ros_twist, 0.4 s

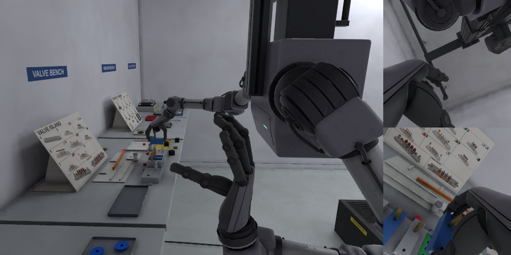R 463 -696 133, 0 0 -100, 100 -4 0, 64, tips 16 8 124, 24 87 126, 5 87 125, -12 43 56, -28 40 51. L 244 277 414, 76 -18 62, 61 -13 -78, 96, tips 15 12 123, 26 -105 124, 5 -106 125, -16 -106 122, -40 -102 103. Base. Camera 246 695 545, 2 -97 -24, -100 -3 1

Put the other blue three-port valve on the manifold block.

right_twist: {linear: {x: -0.007, y: -0.019, z: -0.115}, angular: {x: -0.01, y: 0.01, z: 0.09}}
right_gripper: {position: 0.049}
right_thumb: {thumb_x: 0.000, thumb_y: 0.000, thumb_z: 0.000}
right_index: {index_x: 0.000, index_y: 0.000, index_z: 0.000}
right_middle: {middle_x: 0.000, middle_y: 0.000, middle_z: 0.000}
right_ring: {ring_x: 0.000, ring_y: 0.000, ring_z: 0.000}
right_little: {little_x: 0.000, little_y: 0.000, little_z: 0.000}
left_twist: {linear: {x: 0.000, y: 0.000, z: 0.000}, angular: {x: 0.00, y: 0.00, z: 0.00}}
left_gripper: {position: 0.096}
left_thumb: {thumb_x: 0.000, thumb_y: 0.000, thumb_z: 0.000}
left_index: {index_x: 0.000, index_y: 0.000, index_z: 0.000}
left_middle: {middle_x: 0.000, middle_y: 0.000, middle_z: 0.000}
left_ring: {ring_x: 0.000, ring_y: 0.000, ring_z: 0.000}
left_little: {little_x: 0.000, little_y: 0.000, little_z: 0.000}
cmd_vel: {linear: {x: 0.000, y: 0.000}, angular: {z: 0.000}}
